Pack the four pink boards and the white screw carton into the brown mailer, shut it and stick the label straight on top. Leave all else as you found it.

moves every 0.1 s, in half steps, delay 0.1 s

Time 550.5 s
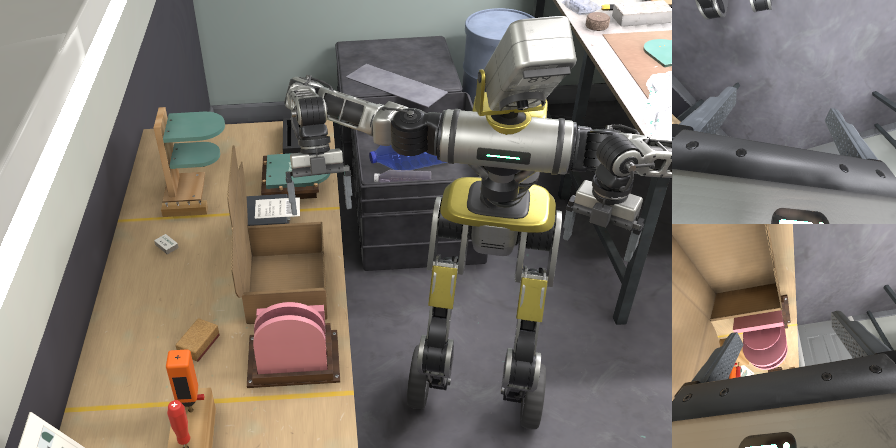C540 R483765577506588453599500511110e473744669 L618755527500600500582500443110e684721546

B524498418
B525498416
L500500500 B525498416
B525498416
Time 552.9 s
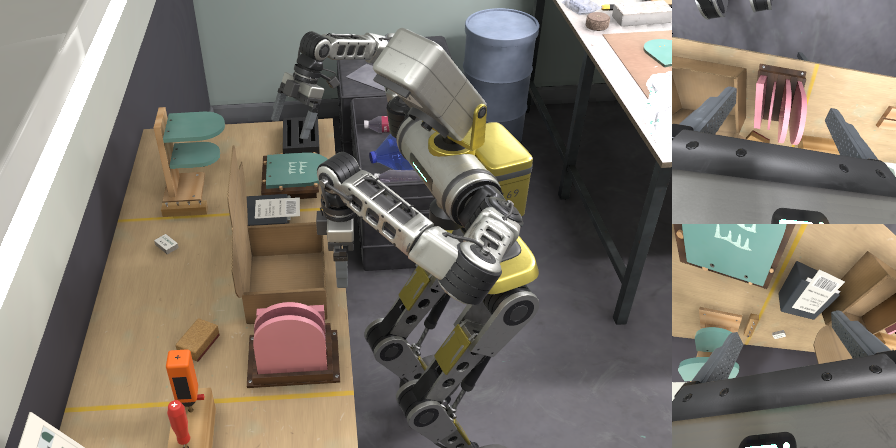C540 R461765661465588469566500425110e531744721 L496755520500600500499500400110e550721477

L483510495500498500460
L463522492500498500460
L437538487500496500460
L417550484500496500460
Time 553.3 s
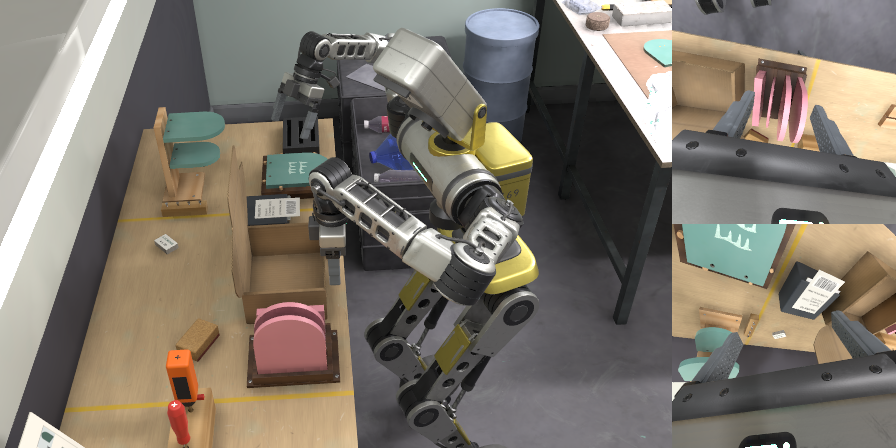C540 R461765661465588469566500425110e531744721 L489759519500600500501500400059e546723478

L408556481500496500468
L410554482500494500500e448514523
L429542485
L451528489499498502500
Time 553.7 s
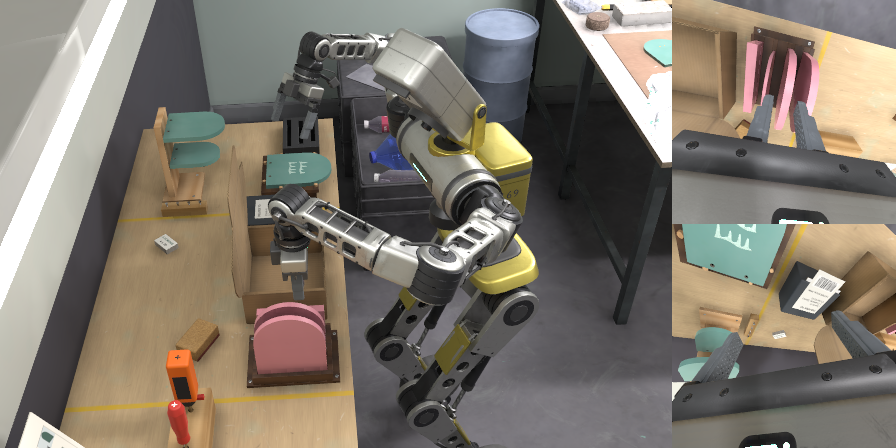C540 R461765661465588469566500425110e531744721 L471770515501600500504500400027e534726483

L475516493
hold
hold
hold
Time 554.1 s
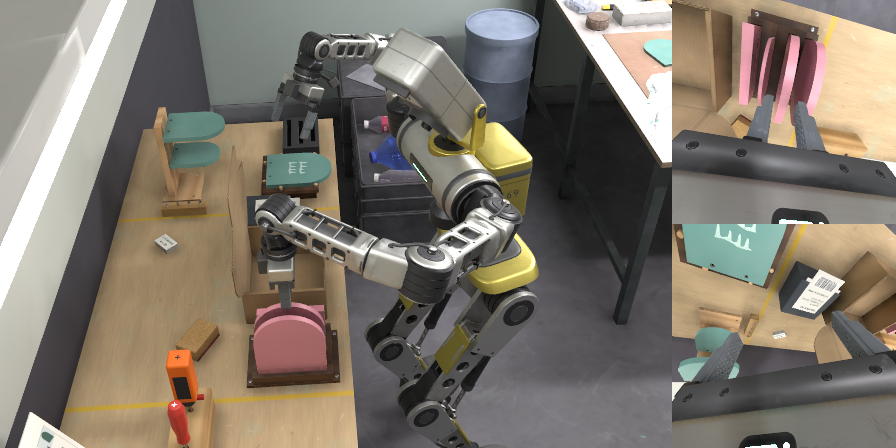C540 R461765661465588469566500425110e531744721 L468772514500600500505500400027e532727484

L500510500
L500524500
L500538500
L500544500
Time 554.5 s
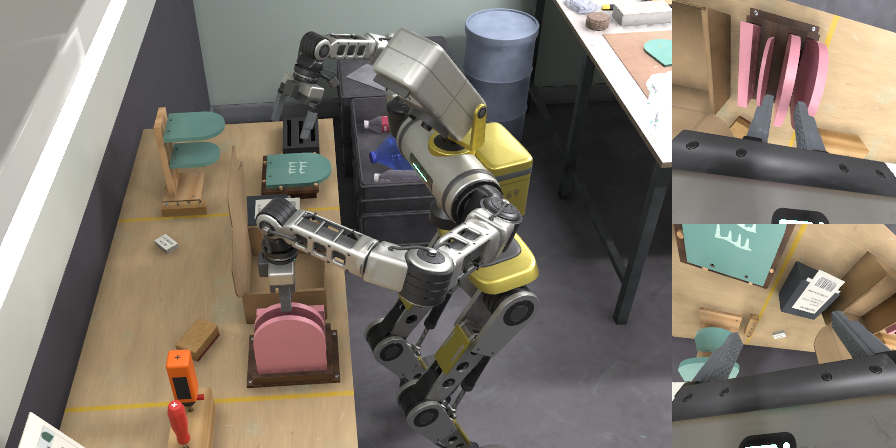C540 R461765661465588469566500425110e531744721 L468777514500600500505500400027e532729483

L500540500
L500530500
L500516500
hold
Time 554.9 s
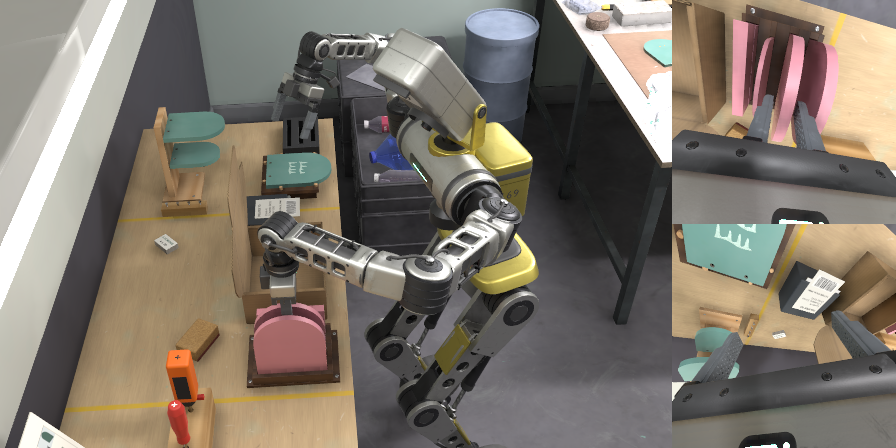C540 R461765661465588469566500425110e531744721 L468783514500600500505500400027e532732482

hold
L500500500500500500473
hold
hold
hold
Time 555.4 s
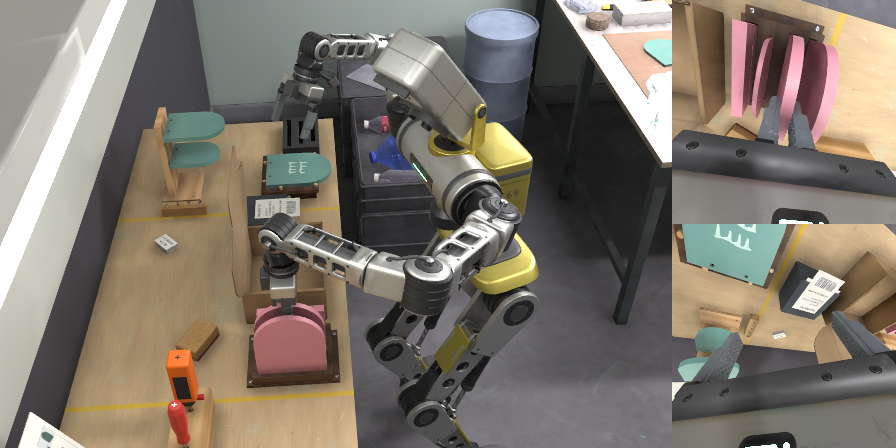C540 R461765661465588469566500425110e531744721 L468783514500600500505500400012e532732482

L500496500
L500482500
L500462500
L499440502e502470509
L499422502e501462513
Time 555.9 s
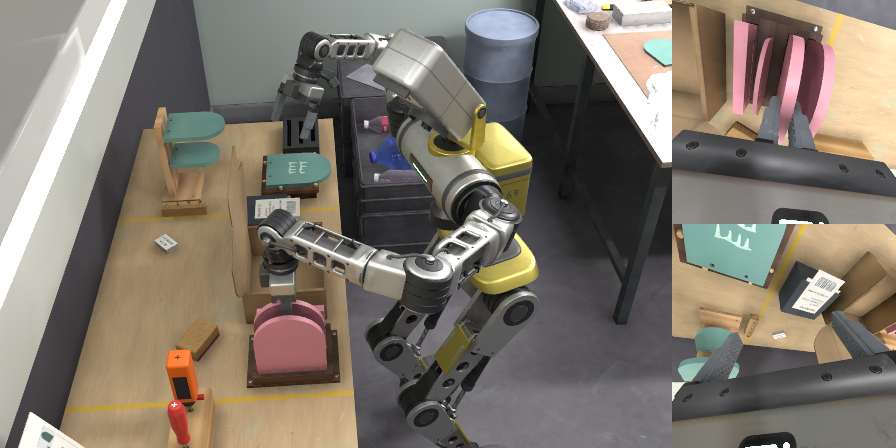C540 R461765661465588469566500425110e531744721 L468778514500600500505500400012e532729483

L500406500e500458516
L500398500
L500394500
L499400502e498450531
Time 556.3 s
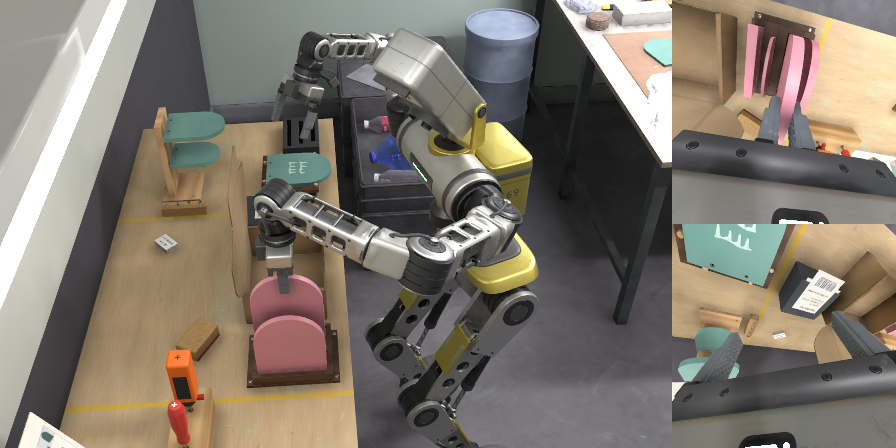C540 R461765661465588469566500425110e531744721 L468758514500600500505500400012e532720487

L500422500e502448530
L500446500e506458524
L500472500e505478514
hold
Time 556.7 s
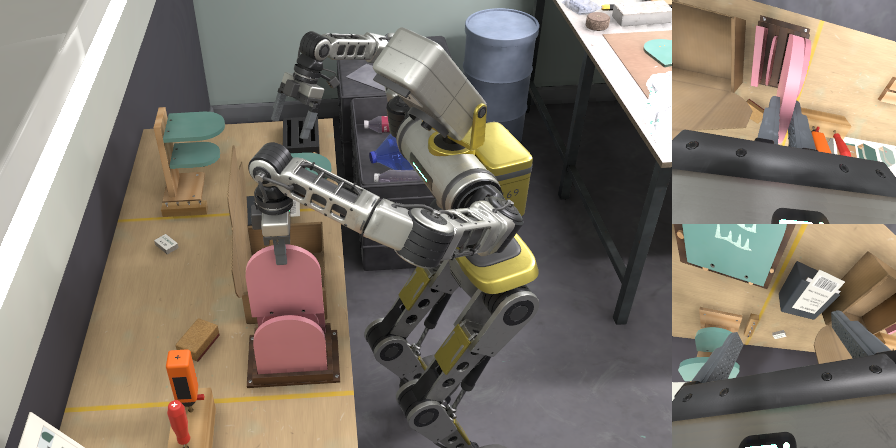C540 R461765661465588469566500425110e531744721 L468744514500600500505500400012e532713492

hold
L498502516504500501500
L496506538510500501500
L492518568518500501500
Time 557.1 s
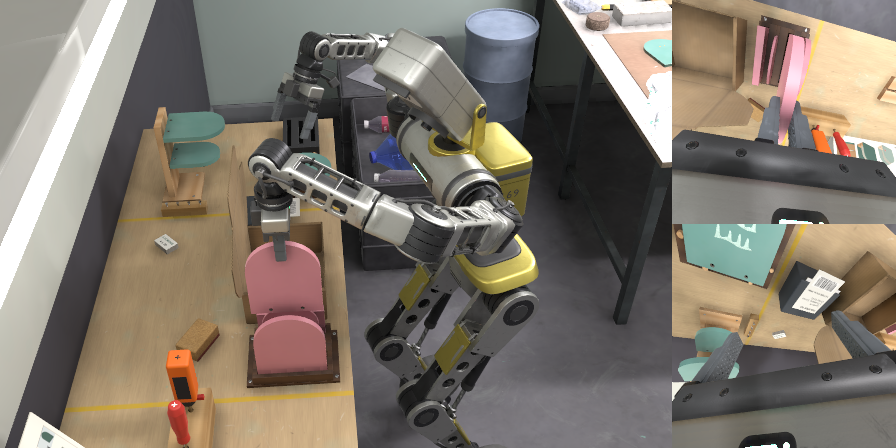C540 R461765661465588469566500425110e531744721 L467743517500600502505502400012e531712493

L489530588527498501500
L487542594529500501500e482524499
L488552592529500501500e482526499
L488560590527500501500e480532499
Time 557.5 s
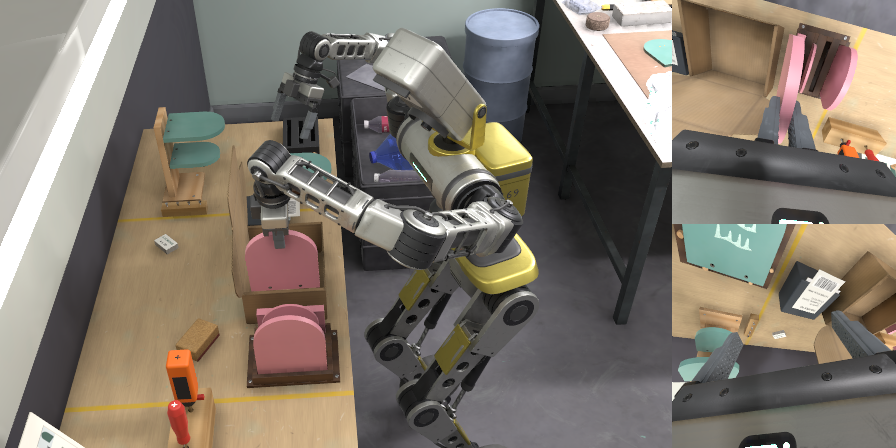C540 R461765661465588469566500425110e531744721 L465750535499598521505521402012e527717493

L487562588525500500500e477536500
L487562586523500500500e474538503
L490562584520500501500e473536507
L492564583518500501500e475536510
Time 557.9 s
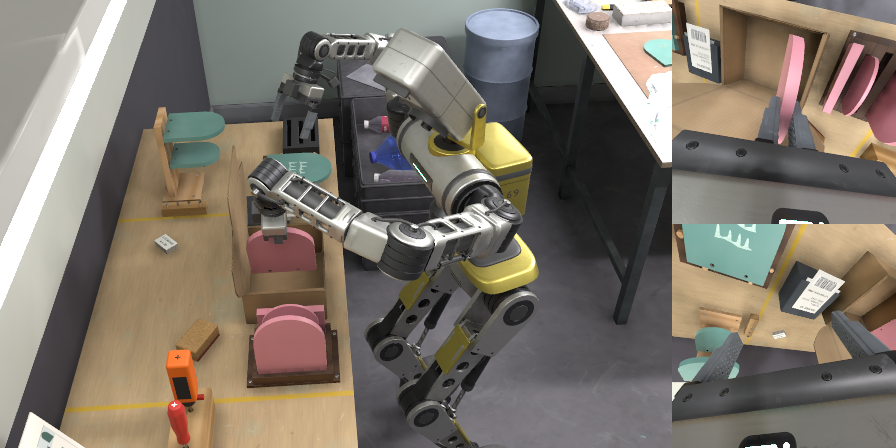C540 R461765661465588469566500425110e531744721 L462762551498593536505536407012e523723493

L493566581518500501500e472538513
L493566581518500501500e471540517
L493564579516500500500
L495560567512500501500
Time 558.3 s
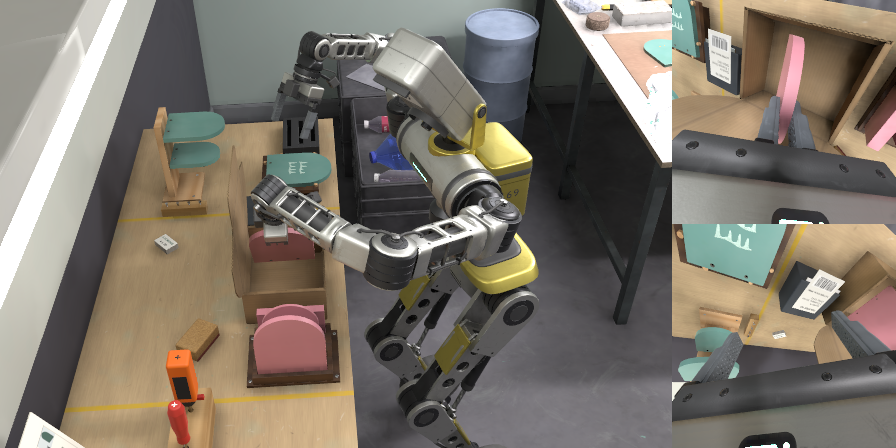C540 R461765661465588469566500425110e531745721 L460778571497587549505549413012e515734497

L495552548510500501500
L499540529
L500528515502500501540
L500514506500500500540
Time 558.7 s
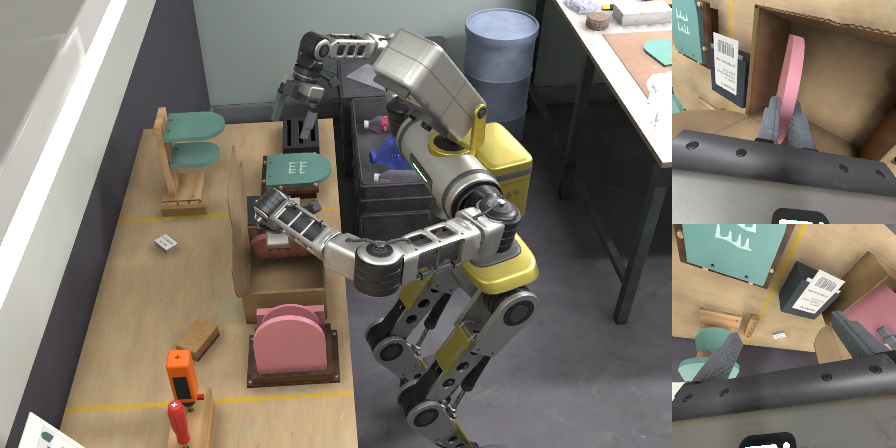C540 R461765661465588469566500425110e530745721 L460788580497584554505554416012e512739500

L500504500500500500540
L500500500500500500540
L500498500500500500540
L500498500500500500520
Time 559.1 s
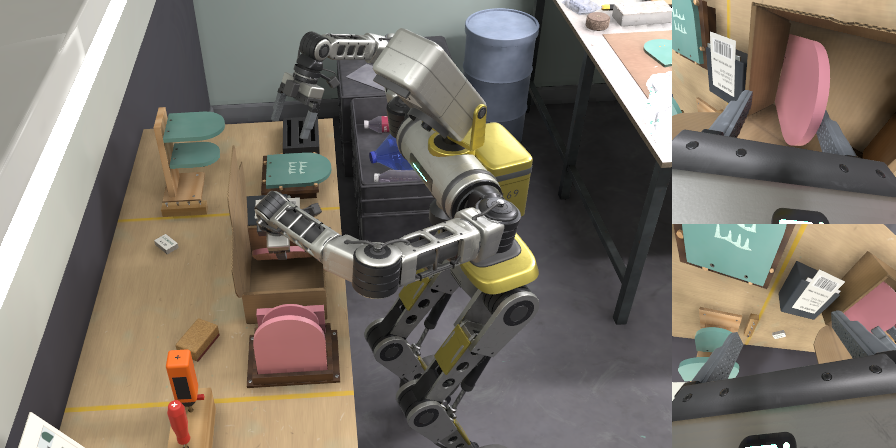C540 R461765661465588469566500425110e530745721 L460790581497584554505554416100e512740500

hold
L500500500
L501502498
L501514490
L501528480
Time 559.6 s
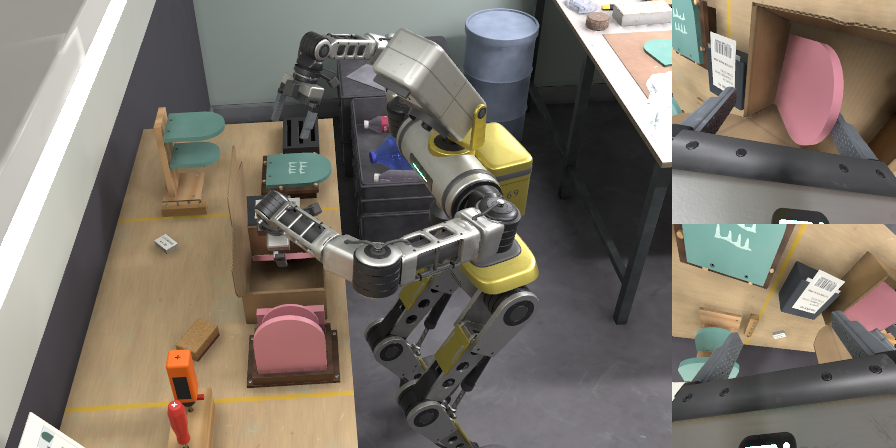C540 R461765661465588469566500425110e531745721 L460790581497584554504554416110e512740499

L501542473e509520484
L501552473498500499500e505520489
L500560475488500499500e498512501
L501562482477500500500e487500517
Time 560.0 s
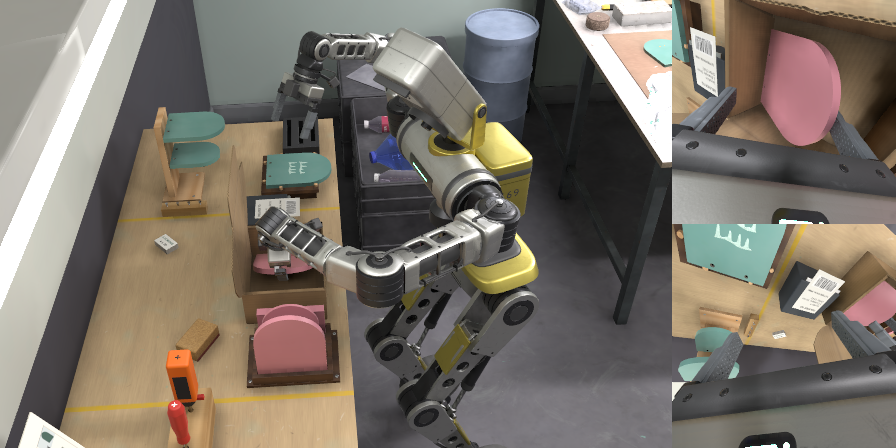C540 R461765661465588469566500425110e531744721 L460800575497585553505553415110e513744497

L501556490469500500500e479488532
L500552494465500499500e474482543
L500552494463500498500
L500550494463500498500
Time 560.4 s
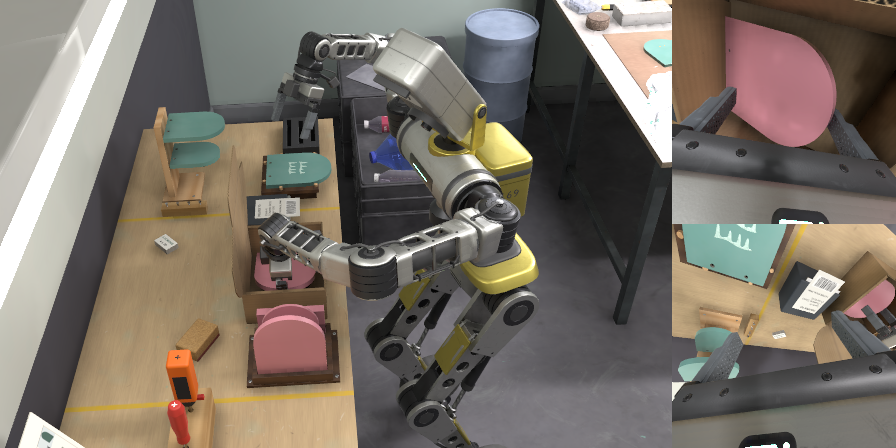C540 R461765661465588469566500425110e531744721 L460812573498595532505532405110e508741506

L502530494463500498500
L499506496463500498500
L500494494463500498500
L502494494467500499500
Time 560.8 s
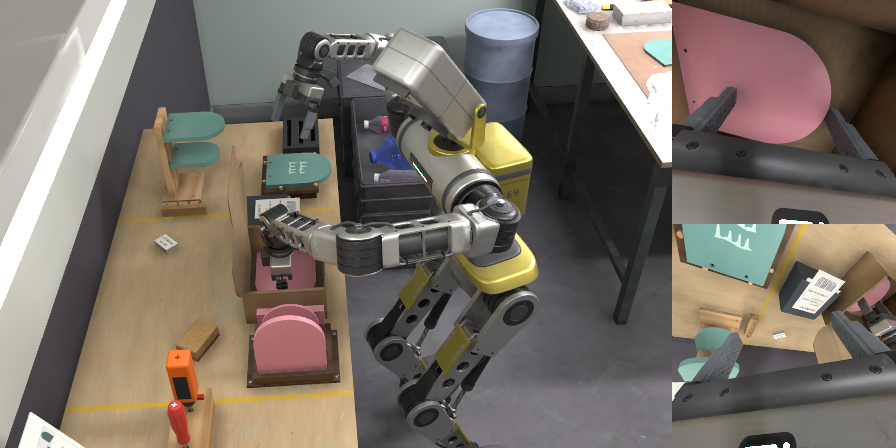C540 R461765661465588469566500425110e531744721 L460817571500600505505505400110e503738518

L501502496477500500500
L501510498490500499500
L500510494e498498508
L501508490
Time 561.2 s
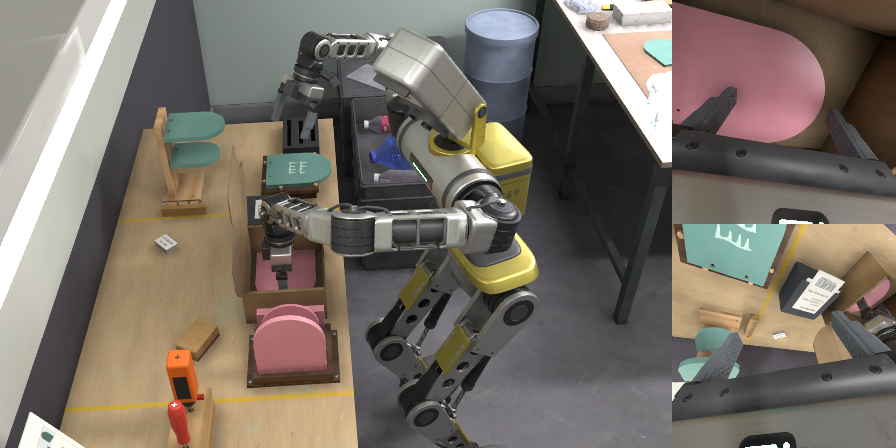C540 R461765661465588469566500425110e531744721 L460817571500600492505492400110e502736523

L500508484
L501508482
L502508486
L503506488
